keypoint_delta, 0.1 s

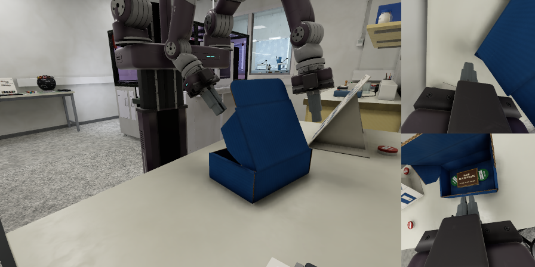R 54 102 598, 54 77 -33, -74 25 -62, 6. L 315 122 553, 13 96 -24, -80 24 54, 0. Base. Camera 283, 0 28 96, 100 2 0

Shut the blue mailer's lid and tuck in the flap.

R515476505495506507504504515 L486508443493503518488505511 B500500500
